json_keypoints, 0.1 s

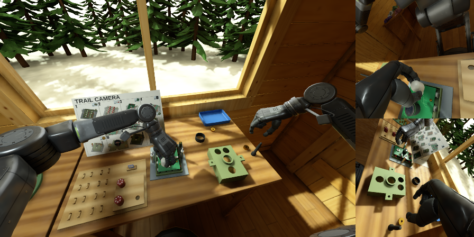R 376 -451 173, 0 1 -100, 49 87 1, 23, tips 15 20 125, 15 73 126, 6 44 74, -10 40 66, -21 39 59. L 380 -32 88, -1 0 -100, 80 60 0, 20, tips 15 -27 124, 24 -63 125, 7 -61 125, -10 -42 56, -22 -42 51. Base. Camera 96 -22 565, 74 -17 -65, -22 -98 1
{"right": {"points": [375.9, -451.9, 292.8, 365.6, -470.0, 172.6, 387.0, -432.3, 173.0], "thumb": [14.8, 20.0, 124.7], "index": [15.2, 73.0, 125.5], "middle": [6.2, 43.6, 74.2], "ring": [-10.3, 39.8, 65.8], "little": [-21.2, 38.7, 59.4]}, "left": {"points": [380.1, -32.4, 207.8, 395.3, -20.0, 87.8, 363.7, -43.8, 87.9], "thumb": [15.1, -27.4, 123.8], "index": [24.0, -62.7, 125.3], "middle": [6.6, -61.4, 124.6], "ring": [-10.0, -41.8, 56.5], "little": [-21.8, -41.5, 51.4]}, "base": [0.0, 0.0, 0.000]}

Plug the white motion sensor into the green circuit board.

{"right": {"points": [375.8, -451.8, 292.9, 365.6, -469.9, 172.7, 386.9, -432.2, 173.1], "thumb": [15.0, 19.8, 124.8], "index": [15.1, 72.2, 125.5], "middle": [6.1, 43.8, 74.5], "little": [-20.9, 38.6, 59.3]}, "left": {"points": [390.6, -47.0, 193.8, 400.0, -38.5, 73.8, 381.7, -54.6, 73.8], "thumb": [18.1, -54.3, 113.8], "index": [21.1, -46.9, 119.4], "middle": [5.9, -49.5, 118.8], "ring": [-10.2, -42.3, 56.0], "little": [-21.4, -41.6, 51.2]}, "base": [0.1, -0.1, 0.000]}
